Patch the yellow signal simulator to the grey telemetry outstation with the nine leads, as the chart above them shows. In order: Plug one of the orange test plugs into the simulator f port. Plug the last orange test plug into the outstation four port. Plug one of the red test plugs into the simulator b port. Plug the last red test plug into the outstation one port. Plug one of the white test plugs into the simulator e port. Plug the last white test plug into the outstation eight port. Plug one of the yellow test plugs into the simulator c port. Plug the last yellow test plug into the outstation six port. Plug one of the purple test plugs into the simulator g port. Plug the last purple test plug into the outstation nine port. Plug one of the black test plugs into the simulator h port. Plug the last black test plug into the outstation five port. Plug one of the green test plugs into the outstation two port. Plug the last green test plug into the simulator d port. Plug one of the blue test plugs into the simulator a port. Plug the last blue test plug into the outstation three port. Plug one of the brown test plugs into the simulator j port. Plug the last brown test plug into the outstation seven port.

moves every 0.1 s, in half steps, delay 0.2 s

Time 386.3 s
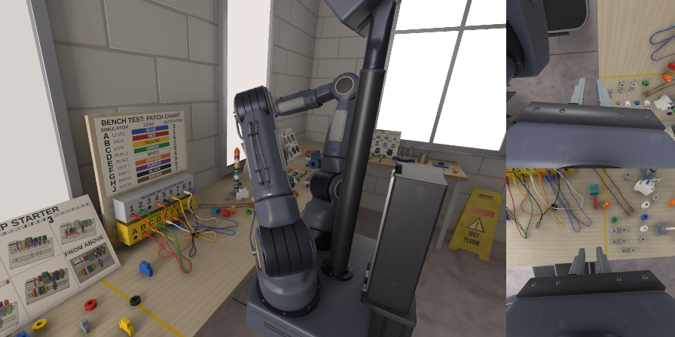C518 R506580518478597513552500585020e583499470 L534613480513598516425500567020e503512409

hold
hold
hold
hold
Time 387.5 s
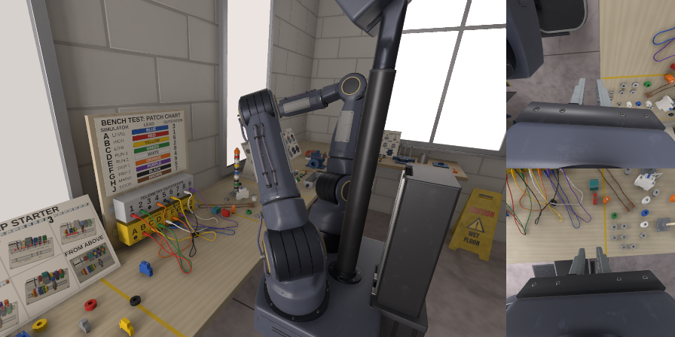C518 R508580517478597513552500585020e584499470 L529615483514598515426500567020e499516412

L414536552
L414536552e454560534
L414536550
L416538549
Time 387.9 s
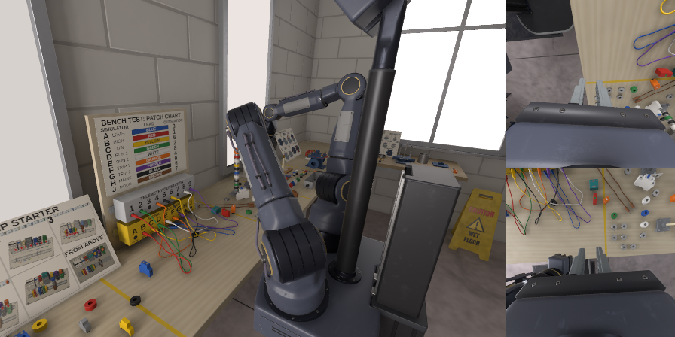C518 R508580517478597513552500585020e584499470 L508625496514598515426500567020e490527420

L417544547
L431556539
L442570534
L464572521
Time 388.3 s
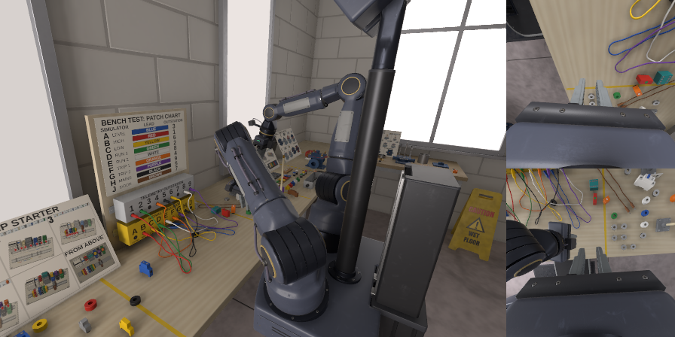C518 R508580517478597513552500585020e585499470 L492633505514598515426500567020e483543427

L485566508
L496552503
L500536500
L500516498
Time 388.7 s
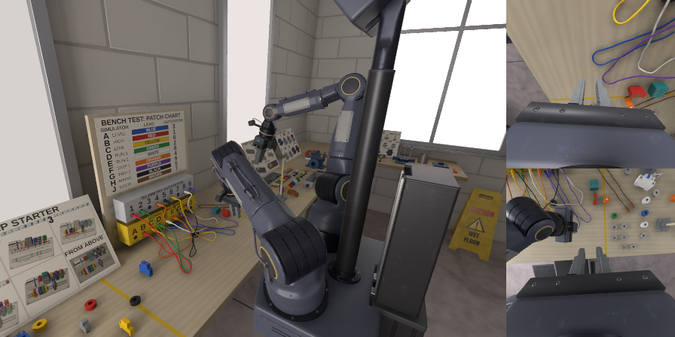C518 R508580517478597513552500585020e585499470 L485650510514598515425500567020e482555432

hold
L502498498
hold
hold
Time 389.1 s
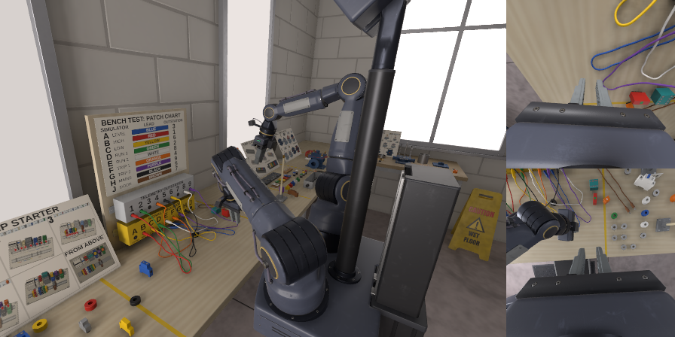C518 R508580517478597513552500585020e585499470 L485652510514598516425500567020e482556432

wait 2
L495512491500500500492
L488526485
L488534483
L490536487e484526498
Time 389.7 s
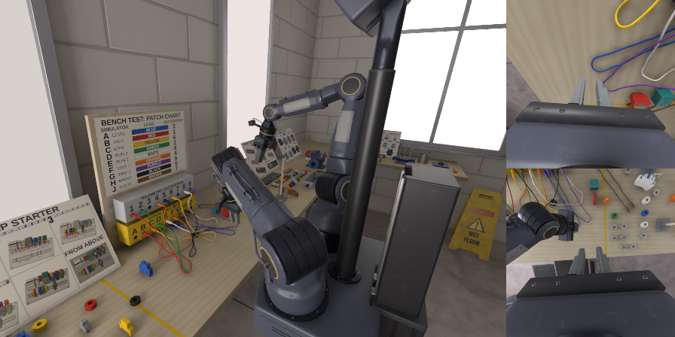C518 R508580517478597513552500585020e585499470 L484656508514598515425500567012e481557432

L495532493e488526500
L497528496
L500524498
L502522498
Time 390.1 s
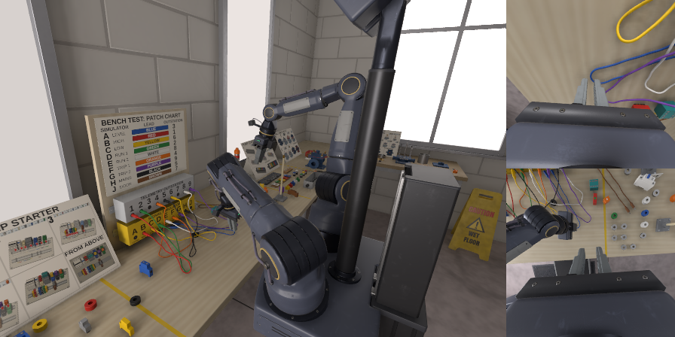C518 R508580517478597513552500585020e584499470 L482663507514598515425500567012e479562432

L504518499
L504514499
hold
L500500498
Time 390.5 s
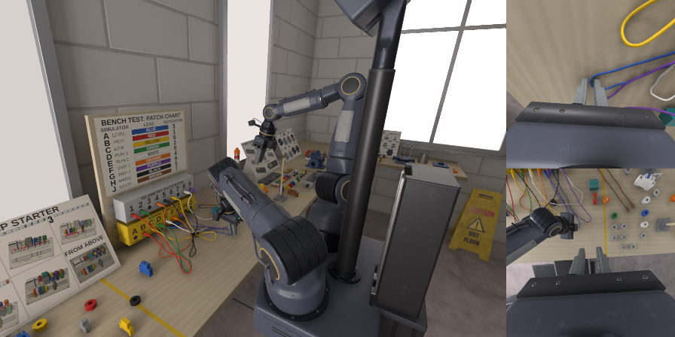C518 R508580517478597513552500585020e584499470 L483667508514598515425500567012e479566433

hold
hold
L502498498500500500488
hold
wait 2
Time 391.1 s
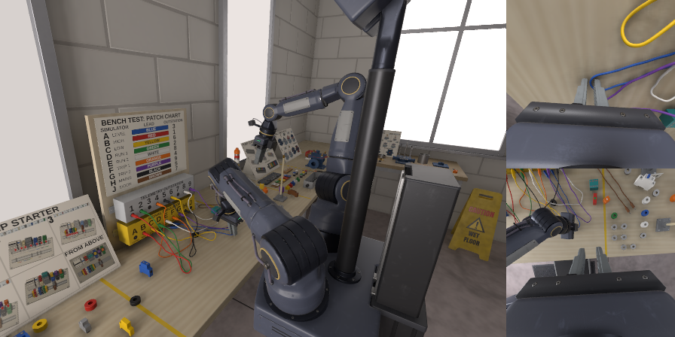C518 R508580517478597513552500585020e584499470 L483667508514598515425500567004e480566434

L503498496
L521490489500502500500
L544480482500504500500
L566478477500506500500
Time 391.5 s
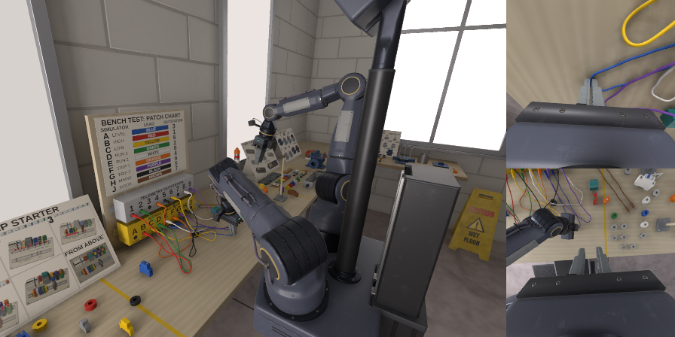C518 R508580517478597513552500585020e584499470 L485667507514598515426500567003e480565433

L577484472500508500500
L583488469500510500500
L583488471500510500500
L583490471498508500500
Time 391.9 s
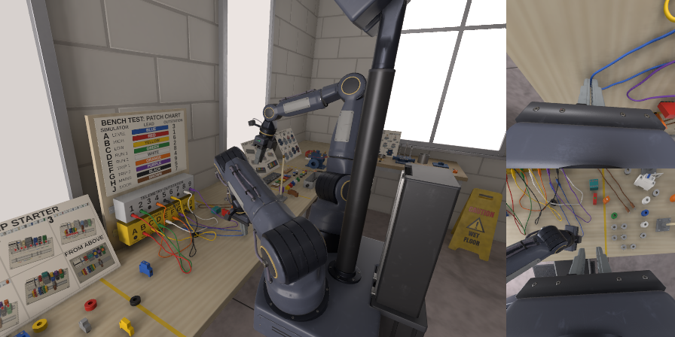C518 R508580517478597513552500585020e584499470 L501663501514598514430500571003e486555434

L585490469498508500500e537472503
L580488465500512500500
L576488462500516500500
L561490454500524500500
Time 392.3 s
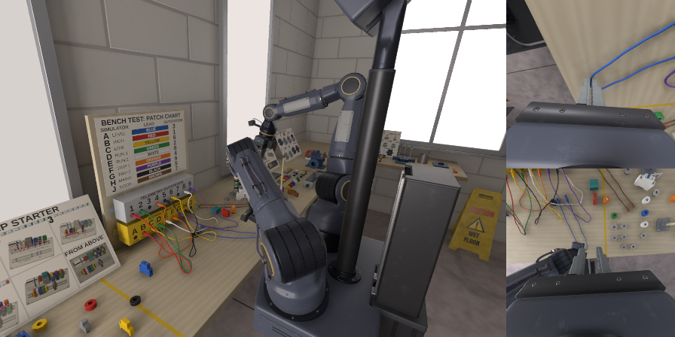C518 R508580517478597513552500585020e584499470 L519661495515598513435500576003e494548435

L538490449500532500500
L511492448500534500500
L492496451498536500500
L484496452500538500500
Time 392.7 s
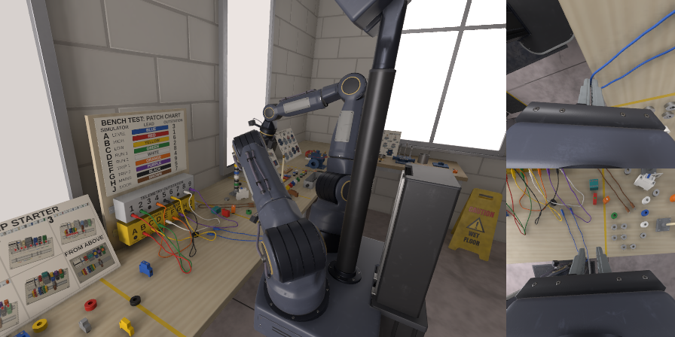C518 R508580517478597513552500585020e584499470 L528660485517598509453500588003e496542433

L484496452500536500500
L483496450500536500500e459496479
L482496452500538500500e459498479
L482496452500536500500e465498480
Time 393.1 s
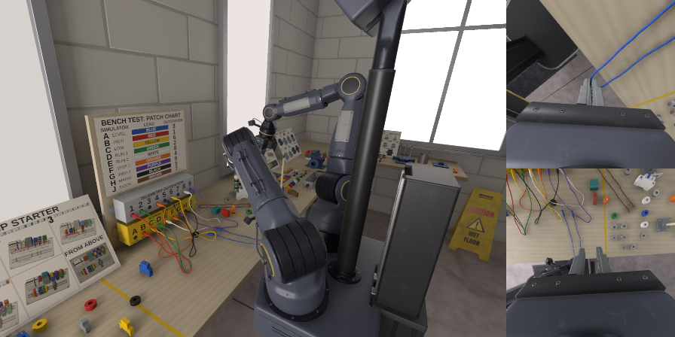C518 R508580517478597513552500585020e584499470 L523659473519598504483499599003e488541429

L484496452500536500500e469496480
L484496452500538500500e471496480
L481496450500538502500e471496480
L479496450500536502500
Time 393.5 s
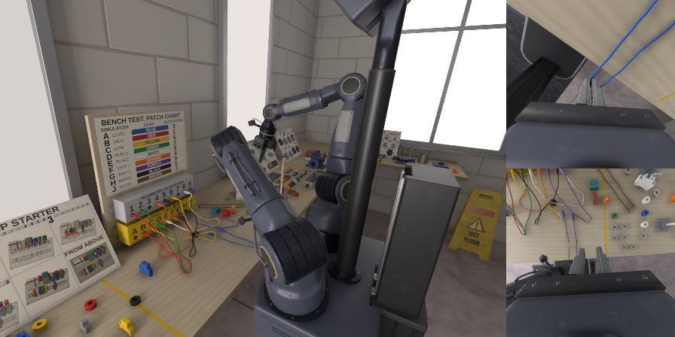C518 R508580517478597513552500585020e584499470 L519658463519598498512499599003e481540424

L477498449498536500500
L467502446498536500500
L454506441500536500500
L443510437500534500500
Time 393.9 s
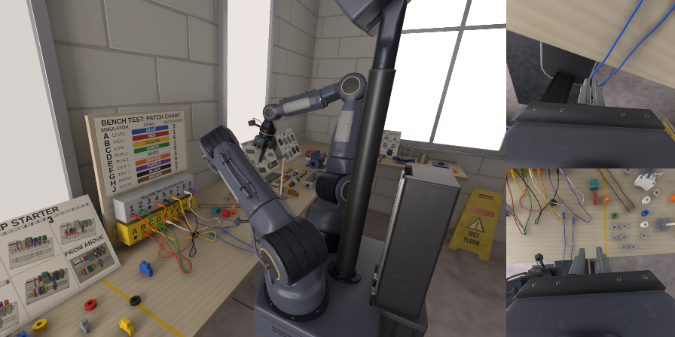C518 R508580517478597513552500585020e584499470 L514658453517598494536500593003e474539419

L439512437500532498500
L438512440500530498500e450510454
L435514438498530500500e451512452
L435514438498532500500
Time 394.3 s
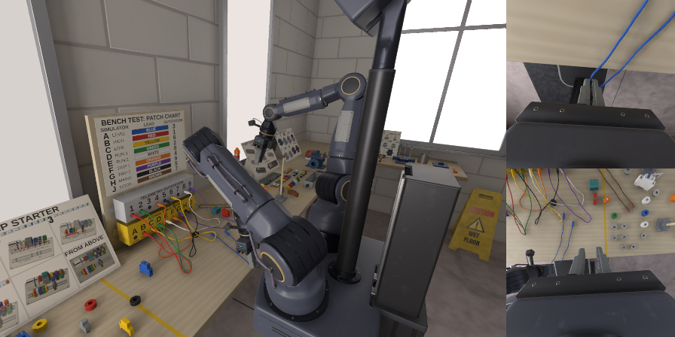C518 R508580517478597513552500585020e584499470 L499661438516598489560499580003e464540409

L436514440500532500500
L436514440500530500500
L436514440498530500500
L440512443498528500500
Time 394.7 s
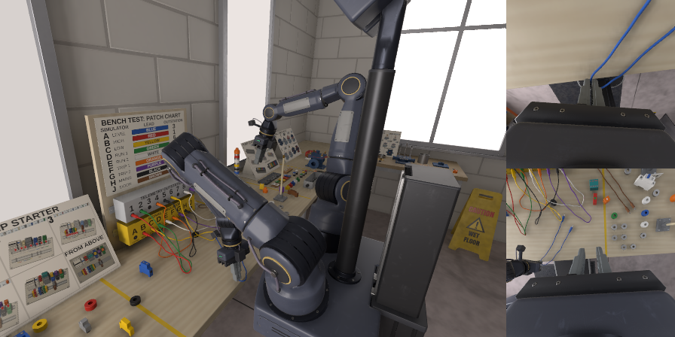C518 R508580517478597513552500585020e584499470 L486664427514598486576499565003e455542399

L447510450500526500500
L459508461500520500500
L475506475500512500500e487506477
L486502488500506502500e492504487
